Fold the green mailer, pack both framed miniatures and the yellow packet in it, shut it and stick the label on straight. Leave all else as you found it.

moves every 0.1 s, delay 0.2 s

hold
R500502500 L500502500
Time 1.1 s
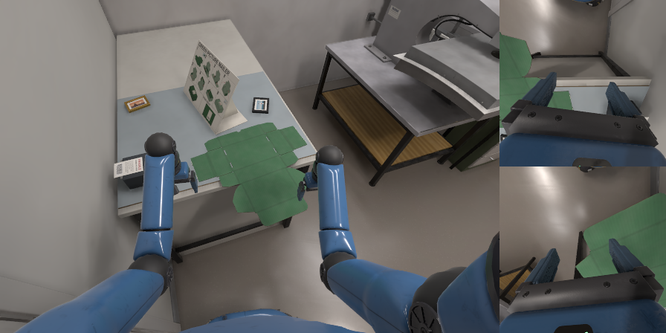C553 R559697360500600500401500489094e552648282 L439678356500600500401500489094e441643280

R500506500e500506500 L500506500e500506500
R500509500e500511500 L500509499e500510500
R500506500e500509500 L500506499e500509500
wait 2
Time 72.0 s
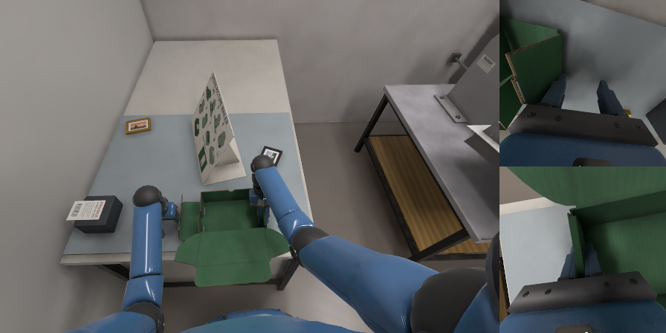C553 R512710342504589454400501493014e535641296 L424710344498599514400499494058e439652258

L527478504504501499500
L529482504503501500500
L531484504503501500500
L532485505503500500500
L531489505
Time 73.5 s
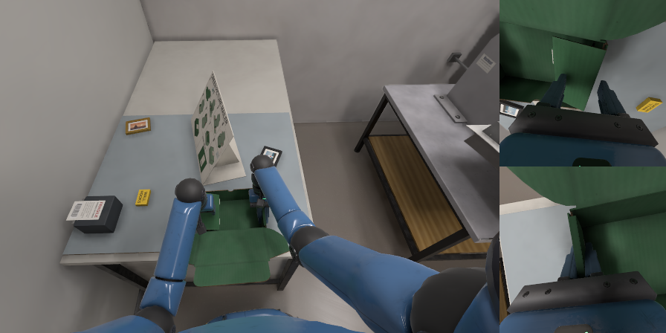C553 R511710342504589454400501493014e534640296 L457697346499598521400500494060e445652257

hold
hold
hold
hold
hold
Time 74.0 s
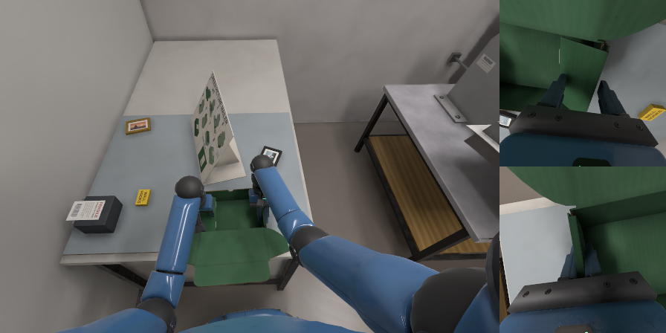C553 R511710342504589454400501493014e534640296 L456701346499599514400500494060e445651260

L498508497493500499473
L497513493485500499462
L495513492481500499500
L495510493480500499460
R501507497491500499500 L496507495480500499465
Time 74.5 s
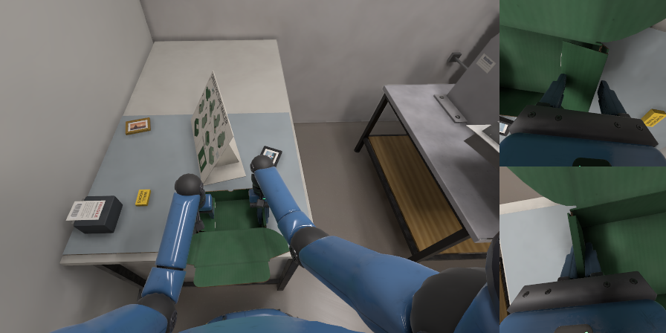C553 R511711342503589455400500493014e534641296 L456703345500600504400501494060e445650264

L497506495480501500500
L497506493481500500500
L499507493483500500490
L499507495488500500500
R500507497
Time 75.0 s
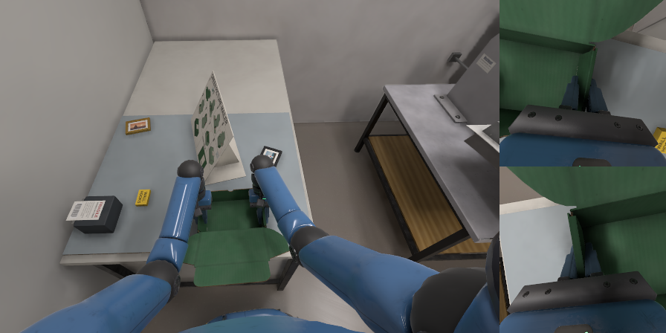C553 R511711342504589455400501493014e534641296 L455706341503595470400501494019e446644280

L500510496493501501500
L500513495489501501495
L500516496489501500500
L501518497492501500500
L501518498
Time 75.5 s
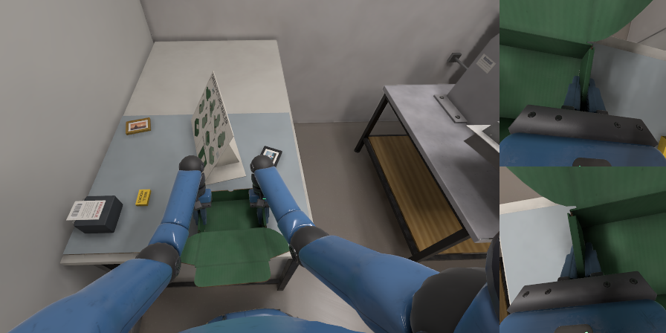C553 R512711343504589455400501493014e534640297 L454706341503590456400501494015e446639289

L501517498
L501516498
L501516498497500500500
L501516498
L501516497
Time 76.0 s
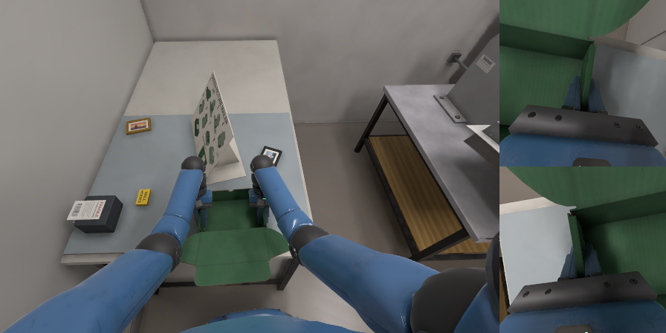C553 R512711343504589454400501493014e534640298 L454709341503588453400500494014e446637293

hold
hold
L501514496494499500504
hold
hold
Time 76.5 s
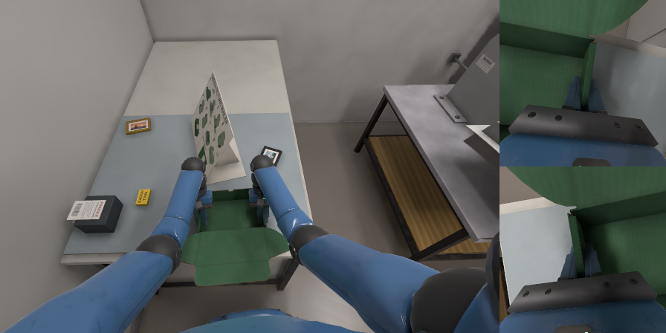C553 R512711343504589454400501493014e534640298 L454710341502589455400500495013e446638292

hold
hold
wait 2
L502514496
L502515496
L502516496
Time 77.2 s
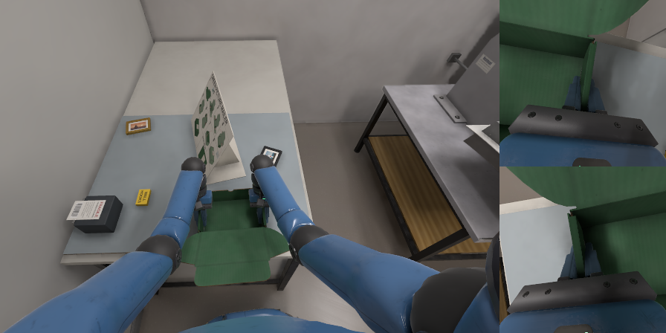C553 R512711343504589454400501493014e534640298 L454710341502589455400500495013e446638292

hold
L502516496
hold
hold
hold
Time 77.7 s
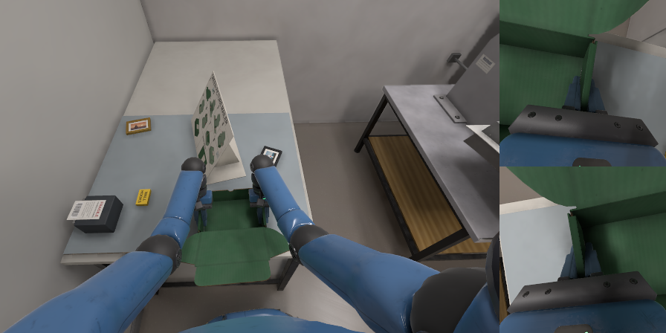C553 R512711343504589454400501493014e534640298 L454710341502589455400500495013e446638292

hold
hold
L502515496
L502516496
hold
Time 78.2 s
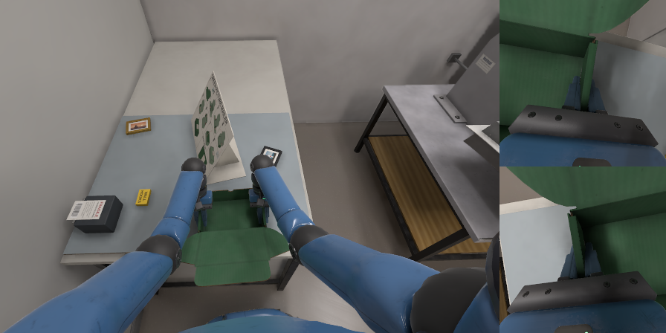C553 R512711343504589454400501493014e534640298 L454710341502589455400500495013e447638292

L501517496
hold
hold
R500504497491500499515 L501514496492500499514
R500501497 L501511496
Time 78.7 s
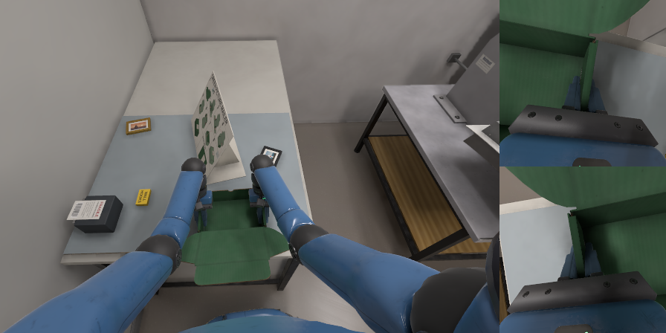C553 R511711344504589454400501493014e534640299 L454711342502590456400500495013e446638292

R500499497 L501508495
R500497498493501500500 L502504496493500500500
R500495500498501500500 L501497497497500500500
R500493502504501500500 L501489499502500500500
R500488505514501501500 L501484503511500501500
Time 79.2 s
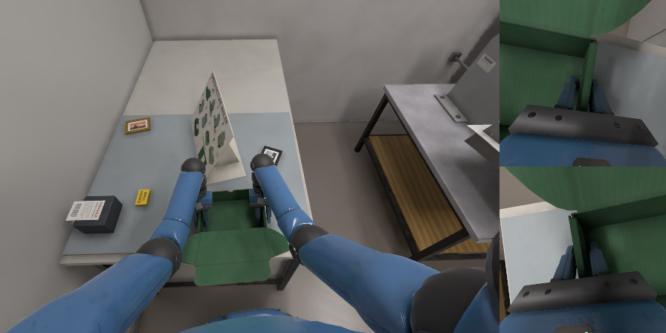C553 R512709341503587451400500494029e534640296 L454710339503589455400500494027e447638289

R500484507522500502500 L500480507520500502500
R500475509525500502500 L499474509525500502500
R500467511526500502540 L498468510525500502539
R500469516523495501540 L493470512521500502500
R501478521518488499540 L486476514517500501500
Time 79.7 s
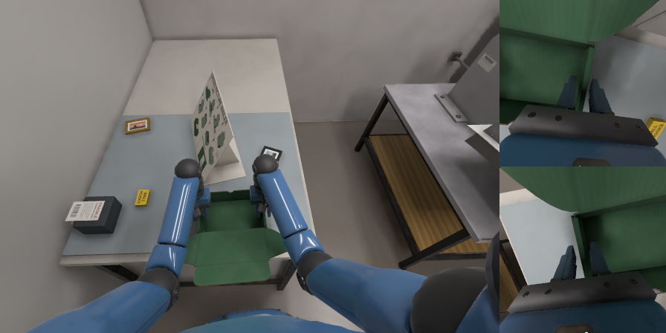C553 R512699345501599483400500495029e538647282 L454699343501599486400500494027e446646274

R503488525512480495540 L476486517
R504494527508474493540 L465495517
R503497528506471492540 L457498518
R503499528505470491529 L452499518499500501500
R503499528505470491500 L450499518498500501500
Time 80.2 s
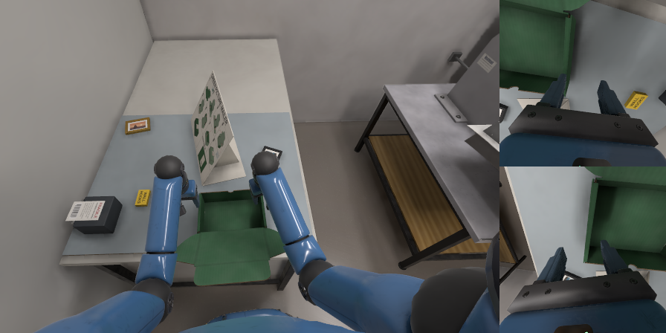C553 R513690357506599511408510463073e539649277 L442690350500600505400501494066e443648268

R504499527506470491500 L450499517
R504499527505470490500 L450499517499500500500
R505499527503471488500 L450499518499500500500
R504498527502472486500 L451499519499500500500
R504499526502472486500 L452499519498500500500
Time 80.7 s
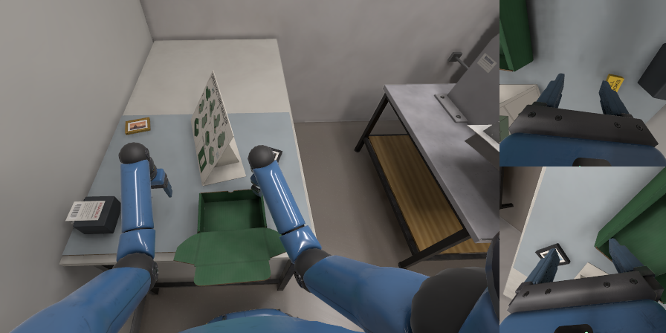C553 R515689371513596524441527424094e536646283 L417689360500600502400500494066e433642281

R503499526502471486500 L456499516
R504499526502471486500 L463499513499500501500
R504497526503472486500 L478499508
R504498526502472486500
R503498525501473485500 L500499500
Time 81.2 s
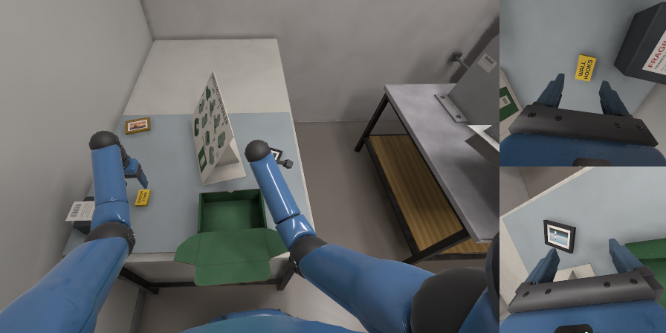C553 R518689387521590538503539408094e534643290 L391689370500600499400500494066e421630295

R504498524500474483500
R503498525500474482500
R502498525499474482500
R502498524499474482500
R503498524500474482500
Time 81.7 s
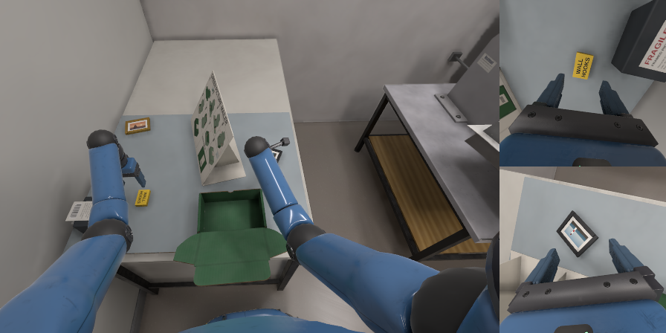C553 R519688401526583550558528424094e532639296 L390689370500600499400500494066e420629296

R503498524500474482500
R503497523500475483500
R501498515500484489500
R500499505
R500500500500499499500 L500500499
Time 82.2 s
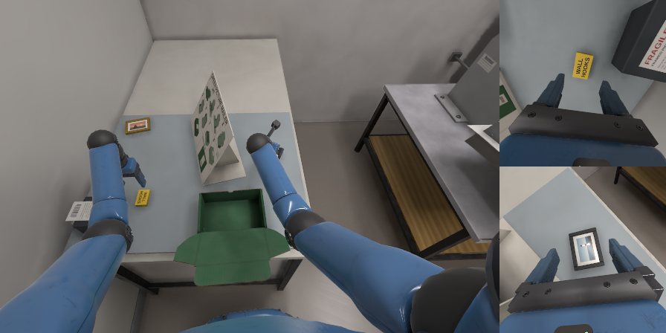C553 R521687414525575561592502460094e532635302 L391689370500600499400500494066e420629296

hold
hold
R500499499
hold
hold
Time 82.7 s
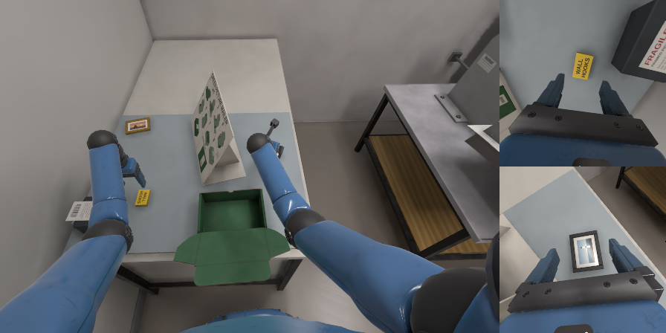C553 R521687415525575562593500462094e532634303 L391689370500600499400500494066e420629296

L501499498
hold
L500499498
hold
hold
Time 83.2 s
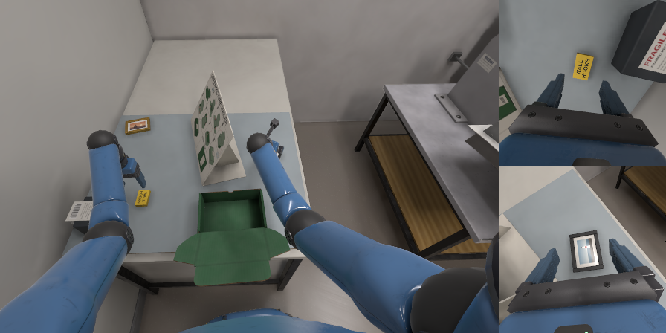C553 R521687415525575562592500462094e532635303 L391688369500600499400500494066e420630295

R500500500
R500504500e500503500 L500504500e500503500
R500512500e500511500 L500511500e500511500
R500519500e500518500 L500519500e500519500
R500522500e500521500 L500523500e500521500
R500522500e500520500 L500523500e500521500
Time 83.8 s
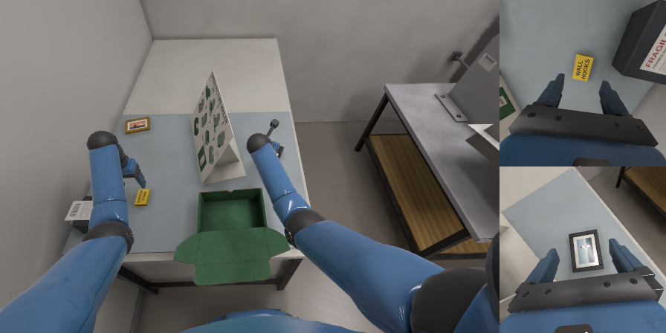C553 R521687415525575562592500462094e532634303 L391689369500600499400500494066e420630295

R500519500e500520500 L500518500e500520500
R500511500e500516500 L500510500e500516500
Re500507500
R500499499
hold
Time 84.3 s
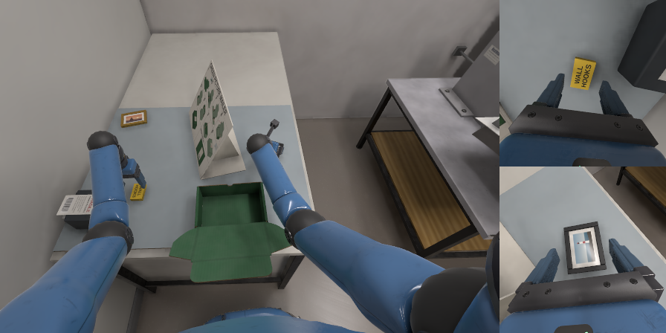C553 R521687415525575562592500462094e532634303 L391689369500600499400500494066e420630295

hold
hold
R500508499500500505500 L502506499501502500500
R500516499500500510500 L503511498501503500500
R502518499502500511500 L502513498
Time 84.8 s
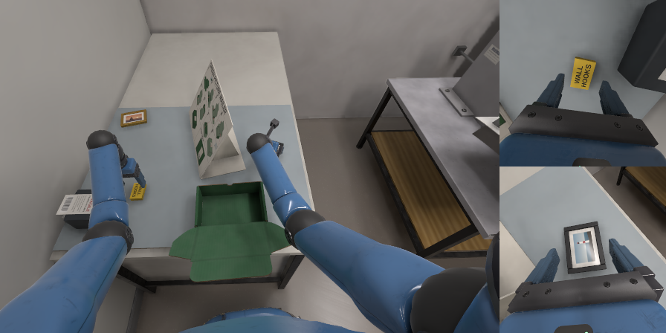C553 R521687415525575562592500462094e532634303 L391688369500600499400500494066e420630295

R502515499504500510500 L501512500500501500500
R501512499502500507500 L500512500
R499508500 L500512500
R497504501 L500512499
R495502501500500499500 L500510500
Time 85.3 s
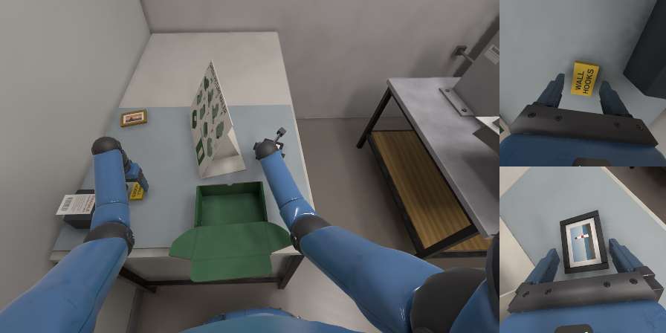C553 R521695414512576564591517462094e535637301 L391695369500600500400500497066e420630295

R496502502499500495500 L500508500
R499504500497500491500 L500507500
R500505499496500490500 L500505500
R501504500496500490500 L500503500
R501502500497500494500
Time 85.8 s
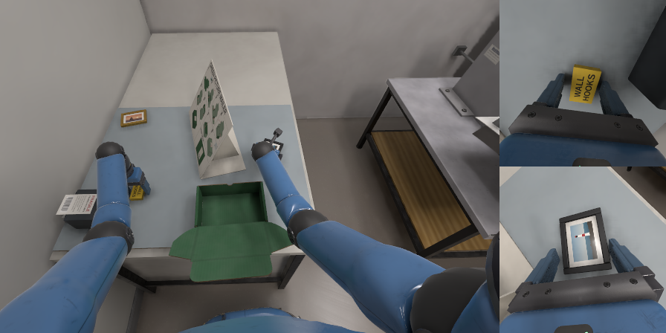C553 R520697415517576562592510462094e533634304 L391700369500600500400500497066e420630295

hold
R500500499
R500500499500500500460 L500499499500500500475
R500500499500500500460
R500499500500500500460
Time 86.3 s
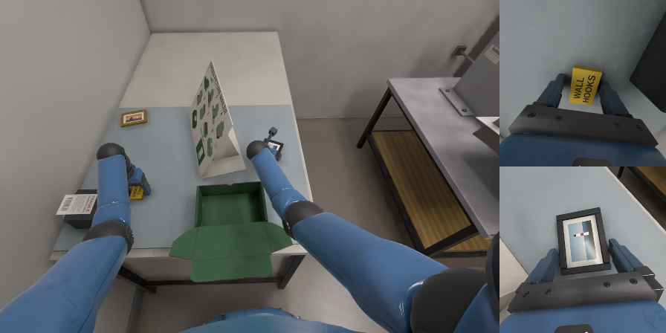C553 R520699415524577559592500462094e530631307 L391701369500600500400500497066e420630295

hold
R500500500500500500460
R500500500500500500490
R500499500500500500490 L501498500
R501494500500500500490 L501494500
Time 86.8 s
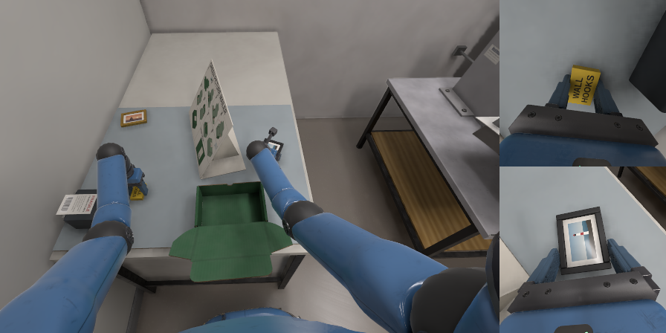C553 R520699415524577559592500462089e530631307 L391701369500600500400500497044e420630295

R502487499 L500488500
R501478499 L500478500
R500473499 L500473499
R500481499 L500481499
hold
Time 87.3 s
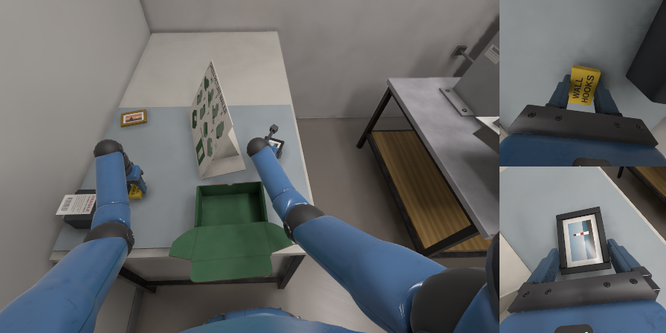C553 R521694414524577559592500462089e531633305 L391696369500600500400500497044e421630294

R500499500
hold
hold
hold
R501498499
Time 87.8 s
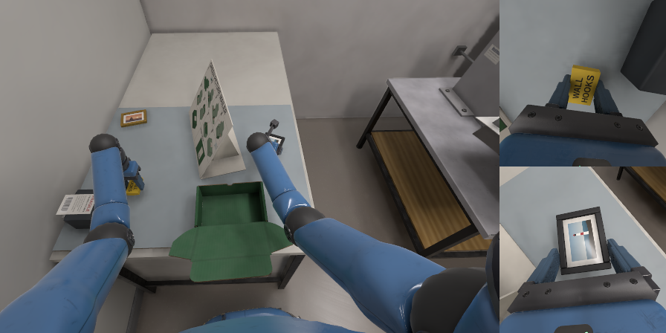C553 R520689414524577559592500462089e531633304 L391691369500600500400500497044e421631294

R501497498
hold
R500499498
hold
hold
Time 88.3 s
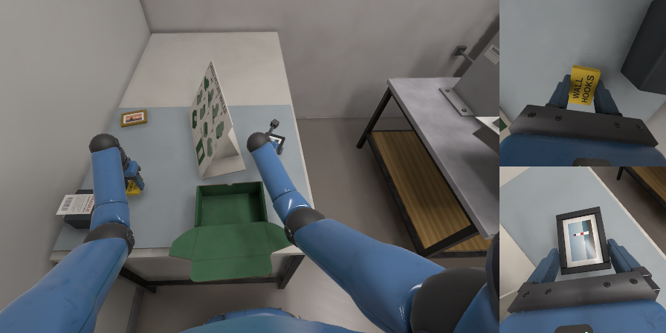C553 R521688414524577559592500462089e532634304 L391691369500600500400500497044e420631295

R498492496501510508500 L514493494502500500500
R496486491501521516500 L529486487505499500500
R495483488500524519500 L538483482506499501500
R495482488500524520500 L541481481506499501500
R494483489500524520500 L542480481506498500500
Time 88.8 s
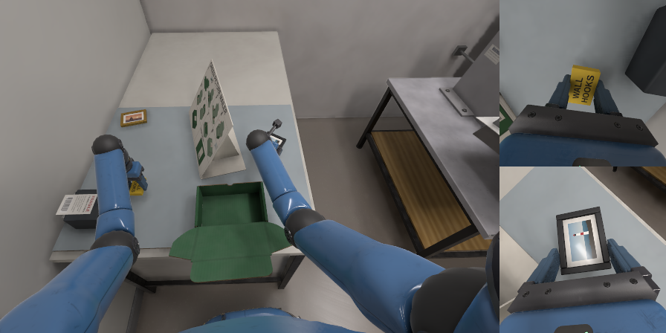C554 R520686412524579556585511448089e532634303 L398688366500600504400500497044e425636289

R494484489499524519500 L542481482506498500500
R494484489499524519500 L540482483506499500500
R495485489500524519500 L536484484505499500500
R496486488500524519500 L530486486504499500500
R496486486500524520500 L524489488504499500500
